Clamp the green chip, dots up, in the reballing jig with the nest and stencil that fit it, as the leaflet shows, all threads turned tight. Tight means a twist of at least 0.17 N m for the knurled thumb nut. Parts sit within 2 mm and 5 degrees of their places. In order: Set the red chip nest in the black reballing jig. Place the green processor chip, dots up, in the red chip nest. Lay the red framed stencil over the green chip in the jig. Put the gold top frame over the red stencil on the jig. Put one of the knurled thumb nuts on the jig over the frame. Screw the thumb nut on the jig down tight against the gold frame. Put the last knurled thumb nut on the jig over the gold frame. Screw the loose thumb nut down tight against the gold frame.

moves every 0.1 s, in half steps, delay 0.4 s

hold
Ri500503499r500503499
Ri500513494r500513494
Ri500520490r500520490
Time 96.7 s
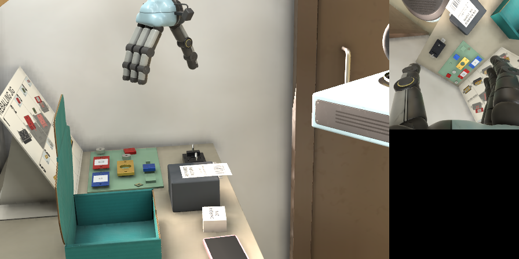C518 R477590639500600500424500435153t500408676i530590678m500590678r470590678e574459635

Ri500528483r500528483
Ri500521485r500521485
Ri500511491r500511491
Ri500505496r500505496
hold
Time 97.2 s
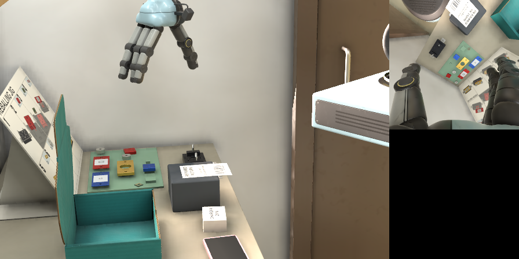C518 R477590639500600500424500435153t500407676i530611668m500590678r470611668e574459635

Ri500507494r500507494
R499504504t500504500m500497500
R494510509500504500500t500507500m500493500
R492518514500506500500t500510500m500490500
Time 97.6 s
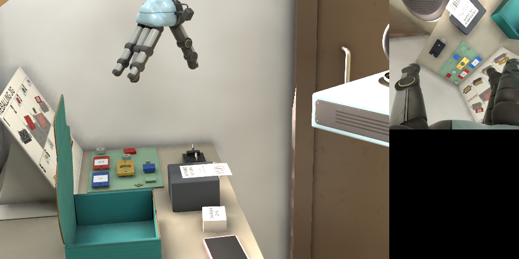C518 R477590639500600500424500435153t500407676i530620661m500590678r470620661e574459635

R489522517501506501500t500510499m500490499
R486528523503508500500t500510499m500490499
R482534527503510500500t500508500m500490500
R479540530501512501500t500506500m500490500
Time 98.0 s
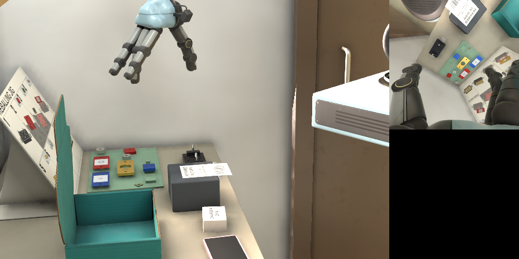C518 R476593641500600500422500437145t500414676i530625657m500583679r470625657e572460636

R479540533501514501500t500506500m500489500
R479540535504514501500t500507500m500489500
R478542534504512501500t500508500m500489500
R479544533501512501500t500508499m500489500
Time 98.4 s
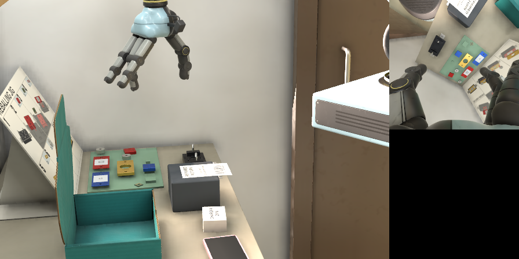C518 R472600646500600501418501443122t500425676i530625657m500570678r470625657e566464639

R479542533501512501500t500508500m500489500
R478540534503512503500t500508499m500488497
R479542533504512501500t500509500m500488492
R478542534504512501500t500510500m500489488
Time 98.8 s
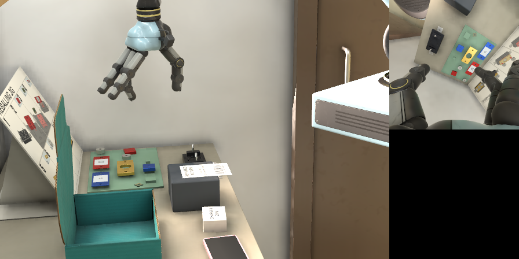C518 R467609654500600503413501451100t500433676i530625657m500556678r470625657e558469642

R478542534503514503500t500510500m500490485
R479542533503514503500t500509500m500490490
R479542533503512503500t500510495m500496495
R478542534503512503500t500511490m500497499
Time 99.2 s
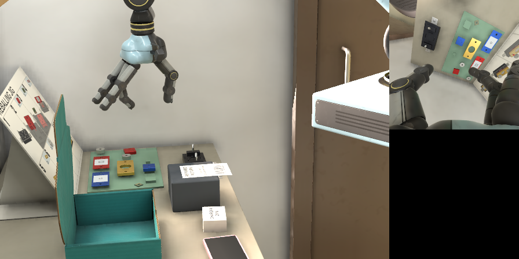C518 R462618661500600505409502460075t500442676i530625657m500540670r470625657e550475645

R478542534503512503500t500511485m500497499
R479542533503512503500t500510486
R479542533503512503500t500510491m500498500
R479542533503514500500t500503501i500499500m500496499r500499500
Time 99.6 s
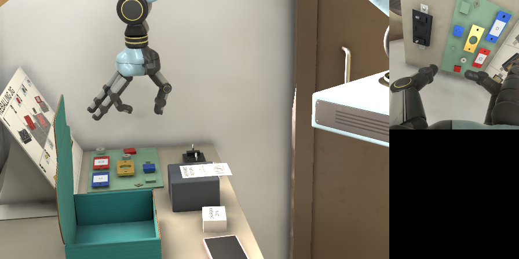C518 R458627669499600506405501469054t500455672i530625657m500532660r470625657e543482648

R478542534504514501500t500504504i500497503m500486495r500497503
R479544533503512503500t500496501i500501499m500500501r500501499
R482544530503512503500t500500497i500501499m500504501r500501499
R485542527503510503500t500503497m500506502
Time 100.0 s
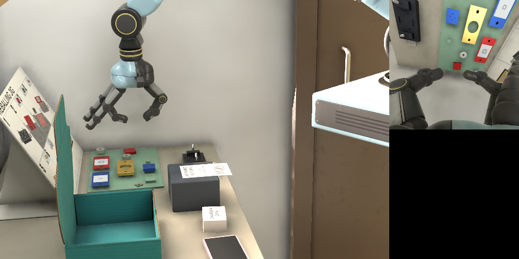C518 R453637676500600508402501479039t500467658i530624657m500529660r470624657e536490650

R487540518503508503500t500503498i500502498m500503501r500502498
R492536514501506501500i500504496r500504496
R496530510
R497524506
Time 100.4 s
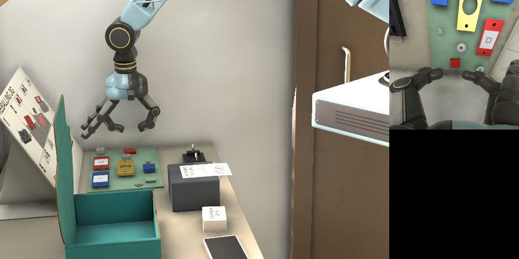C518 R449646683499600510401501488038t500467659i530622660m500528660r470622660e530498652

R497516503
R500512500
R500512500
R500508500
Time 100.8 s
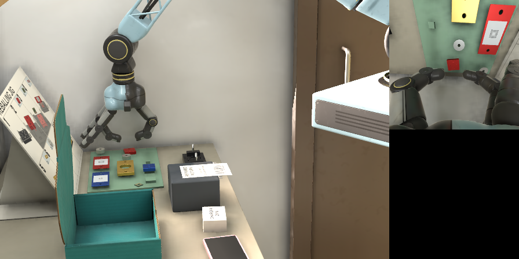C518 R447653685500599510400501490037t500468658i530622660m500528660r470622660e526503653

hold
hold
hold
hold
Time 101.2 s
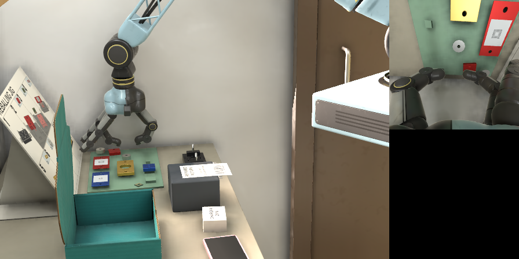C518 R447656685499599510400500490037t500469658i530622660m500528660r470622660e525505654

R501482493t500502500i500503497m500498500r500503497
R503464483m500497499
R504460456t500505499i500500499m500492497r500500499
R505470432t500502500i500503497m500499500r500503497
R504484428t500503499i500503497m500495499r500503497
R505494438500504500500t500500501i500503497m500503502r500506495
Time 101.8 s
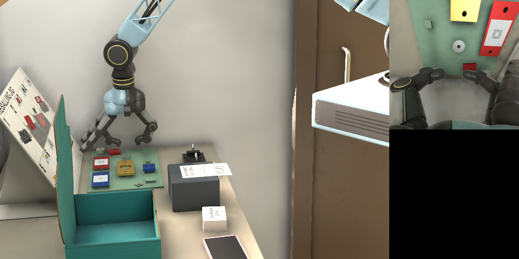C518 R447652683499599511400500490035t500470658i530621660m500527660r470621660e527502652

R505500458501530504500i500503497r500503497
R501500473504558507500i500506495m500503501r500505496
R500500483506578511500r500503497
R500500486509586514500i500508493
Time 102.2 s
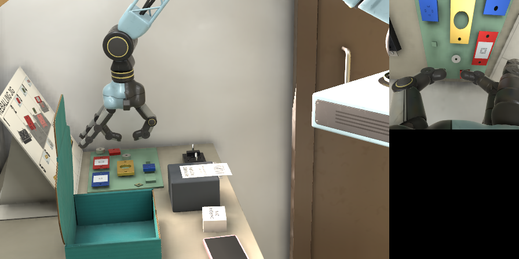C518 R448648671499599511400500490028t500472657i530619662m500523659r470619662e528496644

R500498489507590516500i500503497
R499498487507590518500
R497500492509592520500
R494500497507594521500
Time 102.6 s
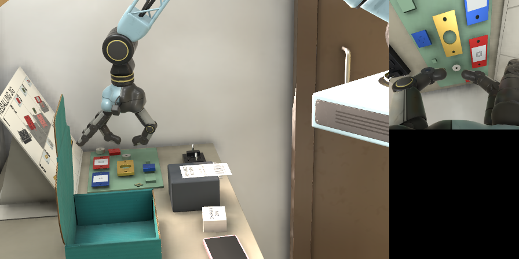C518 R448648665498599516410491543031t500472658i530624658m500526660r470624657e525495630

R490500501507596524500
R492500509509596525500
R493500510509596528500
R493500510507596530500
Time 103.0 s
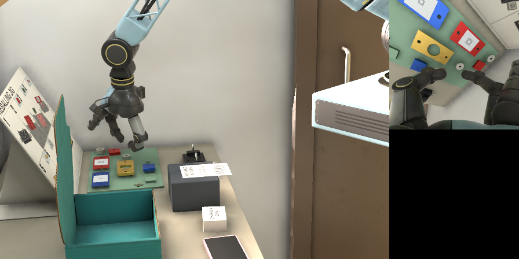C518 R448648663497598521453480586031t500472658i530624657m500526660r470625657e523497613

R494500511506594531500
R496500510507594532500
R496500510507594535500
R494500511506594537500
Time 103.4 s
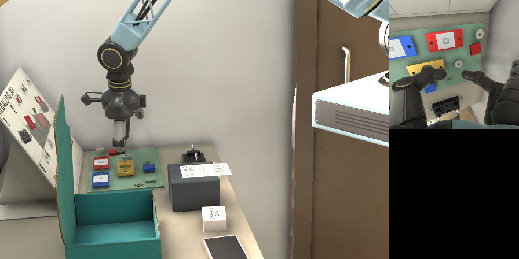C518 R446648665496596528526474593031t500472658i530625657m500526660r470625657e520504597

R494500514506586534500
R489500526504552521500
R483502540503518508500
R478506562
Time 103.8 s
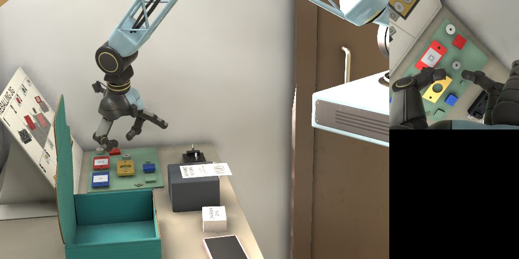C518 R444648667495594535586486550031t500472658i530625657m500526660r470625657e518513581

R471512569
R475522557
R485530538
R493528518
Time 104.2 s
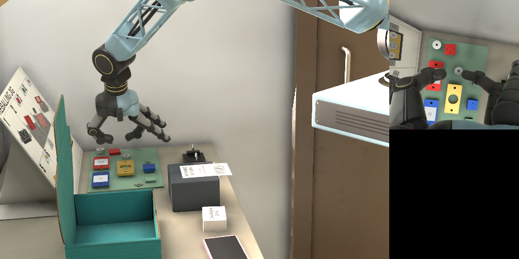C518 R442648674495592539598497519031t500472658i530625657m500526660r470625657e514520582

R497522506
R499510501
hold
hold
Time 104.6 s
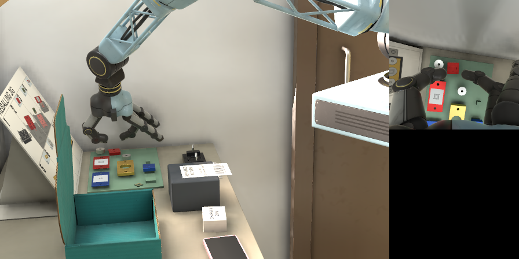C518 R437653685495592539598497519031t500472658i530625657m500526660r470625657e509526589

hold
R504508499
R508516497
R506520497
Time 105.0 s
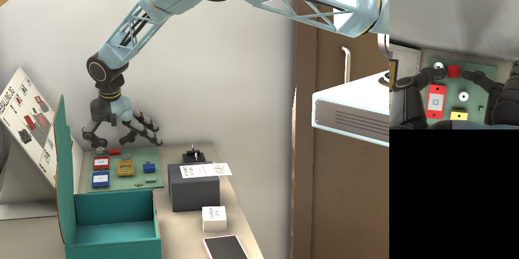C518 R437655685495592539598497519031t500472658i530625657m500526660r470625657e509527590

R501518499
R503514500
R503512500
hold
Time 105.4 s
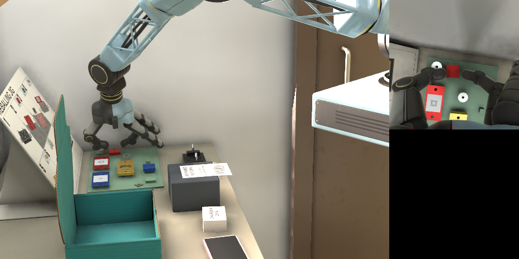C518 R438658685495592539598497519031t500472658i530625657m500526660r470625657e508528590

R500508503
hold
Rt500498501
Rt500501501m500498500
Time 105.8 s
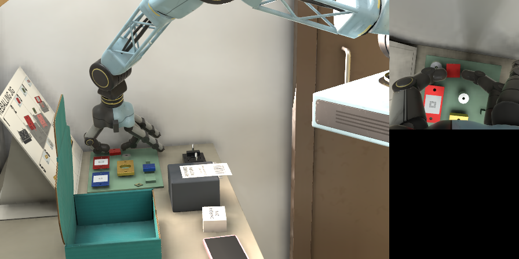C518 R438660684494592539598498520030t500473657i530625657m500526660r470625657e508529590

Rt500504501m500495500
Rm500495500
Rt500504500m500495500
Rt500499500m500499500
Rt500500499i500497503m500497498r500497503
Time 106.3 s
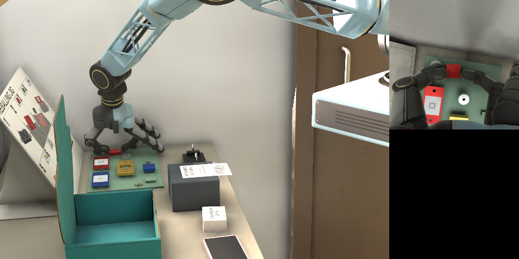C518 R438660684494592539598498520029t500473658i530625657m500525660r470625657e508529590

Ri500493506r500493506
Rt500502499m500497499
Ri500496503
Ri500496503r500495504
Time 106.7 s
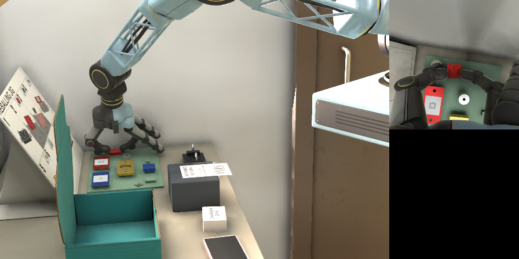C518 R438660685494592539598498520024t500474658i530624657m500522660r470624657e508529590

Ri500496503r500494505
hold
hold
Ri500498501r500496503
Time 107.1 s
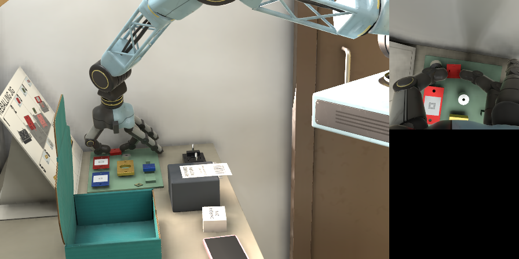C518 R438660685495592539598497519024t500474658i530618663m500522660r470621660e508529590

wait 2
R499500501r500495504
R499498501
R499494501
R500490500
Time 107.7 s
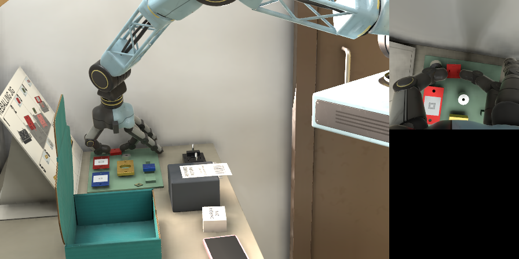C518 R438660685495592539598497519024t500474658i530613666m500522660r470620661e508529590

R500488500
R500488500
R501492501
Rr500498501
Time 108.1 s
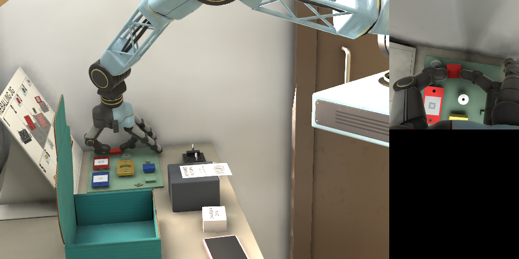C518 R438659685495592539598497519024t500474658i530613666m500522660r470617663e508529590

hold
hold
R503482497r500499501
R508462491
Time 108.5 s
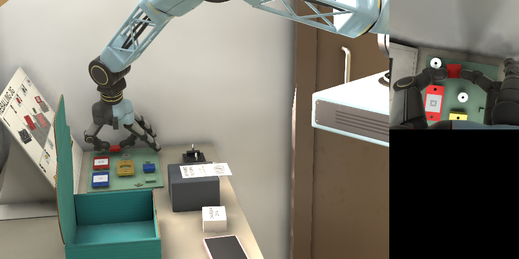C518 R438658685495592539598497519024t500474658i530613666m500522660r470614665e509528590

R528452477500502500500
R548456460501504499500
R563474445501506499500
R572490436501506499500
R576498437501506499500
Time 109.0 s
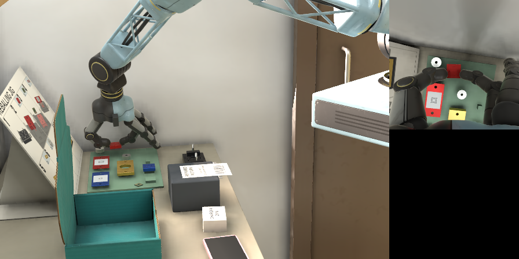C518 R439652683495592539598497519024t500474658i530613666m500522660r470613666e512522587

R579500437501506499500
R582500443501506499500
R586500453500506497500
R593500471500506497500
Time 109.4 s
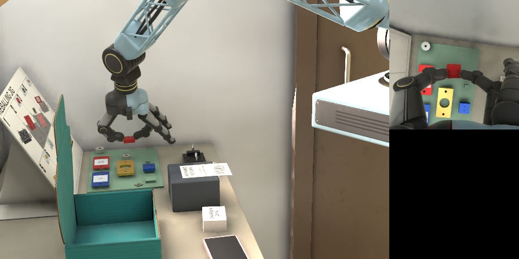C518 R453648671496592540599497516024t500474658i530613666m500522660r470613666e520513574

R598502484
R596506494501504499500
R588512497501506499500
R565522500
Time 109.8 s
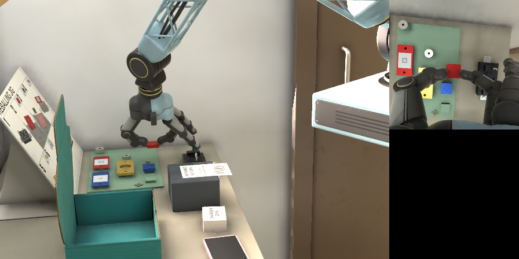C518 R474648660498591540599497511024t500474658i530613666m500522660r470613666e529506565

R540530500
R520530500
R508522500
R503510500
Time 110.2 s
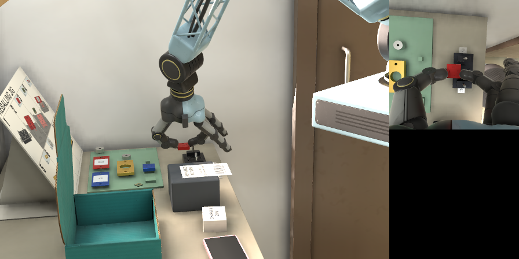C518 R490650659499591541600497509024t500474658i530613666m500522660r470613666e533500565

hold
R500500500
hold
hold
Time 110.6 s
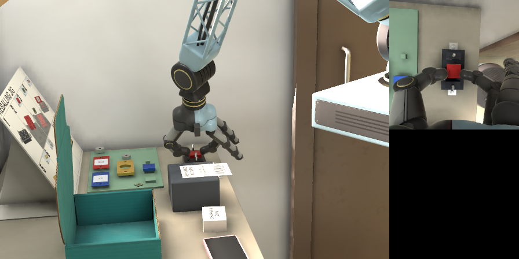C518 R494655659500591541600496508024t500474658i530613666m500522660r470613666e531502566

R500502500
R497504500
R497506500
R500506500
R503506500
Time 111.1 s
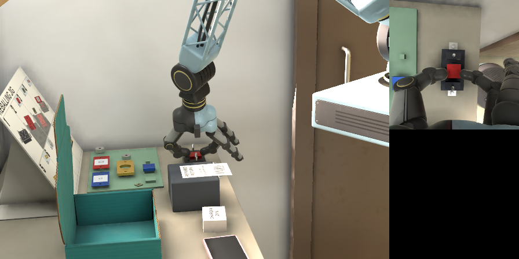C518 R494656659500591541600496508024t500474658i530613666m500522660r470613666e531502566

R501506501
hold
hold
hold
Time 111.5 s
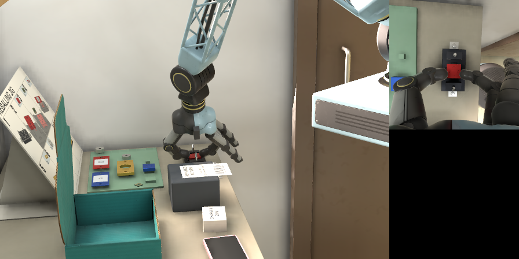C518 R494657659500591541600496508024t500474658i530613666m500522661r470613666e530503567

R501500499
hold
hold
hold
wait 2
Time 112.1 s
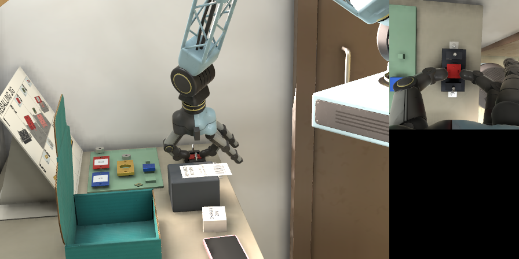C518 R494657658500591541600496508024t500475658i530613666m500522661r470613666e530503567

hold
R501496499
R501492499
R500490500
R500490500
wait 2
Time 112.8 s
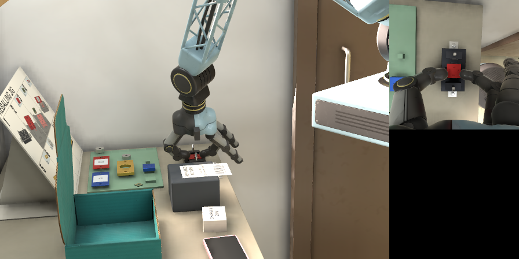C518 R494657658500591541600496508024t500474658i530613666m500522661r470613666e530503566

hold
hold
R499504501
R499506501
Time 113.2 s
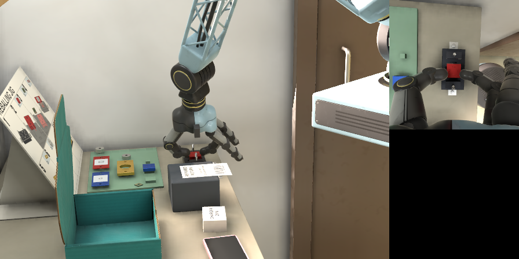C518 R494655658500591541600496508024t500474658i530613666m500522661r470613666e531502566

R500506500
R500504500
R500506500
hold
hold
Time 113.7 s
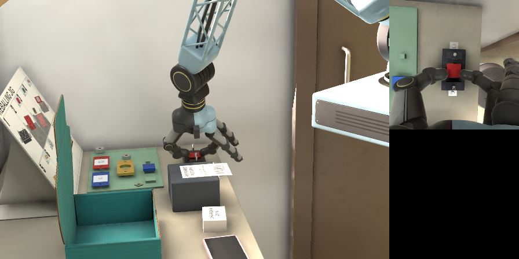C518 R494656658500591541600496508024t500474658i530613666m500522661r470613666e530503566

hold
hold
R501500499
hold
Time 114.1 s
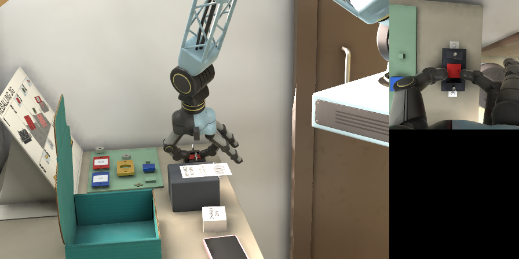C518 R494657658500591541600496508024t500475658i530613666m500522661r470613666e530504566

hold
R503500500
hold
hold
R501500499
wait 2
R503494500
R503490500
R500488500
R500490500
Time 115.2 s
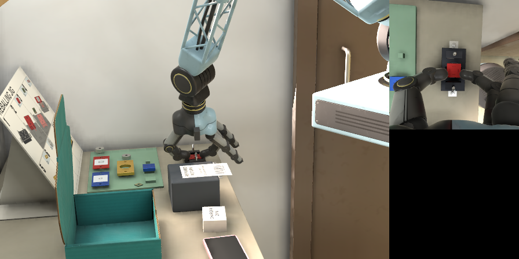C518 R494657658500591541600496508024t500475658i530613666m500522661r470613666e530503566

Rm500498499
hold
Rt500502500m500499500
Rm500499500
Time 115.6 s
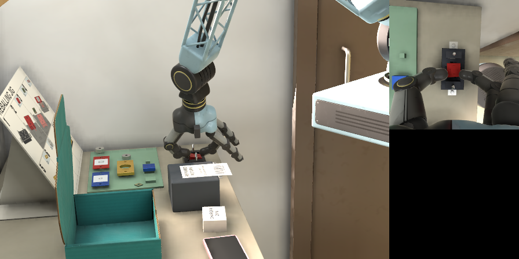C518 R494655658500591541600496508021t500475658i530613666m500520660r470613666e531502566

Rm500499500
R501500501500502497500m500499500
R499502501496504487500t500502499m500499500
R497504500493504476500
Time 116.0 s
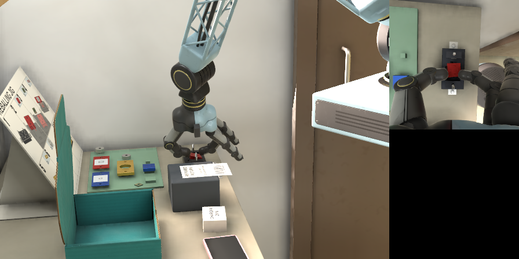C518 R494655658500591541600496508020t500476658i530613666m500518659r470613666e531502566

R497504503493502479500t500503500i500512491m500502501r500512490
Rt500504500i500511492m500502501
Ri500509493
R503500500t500504499
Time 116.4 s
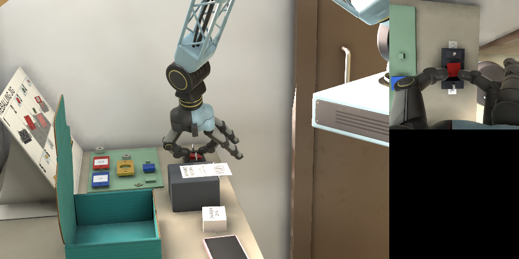C518 R494655658509592538599488506019t500476658i530613666m500517659r470613666e529507564

R500500500t500505498r500501499
hold
Rt500505498
hold
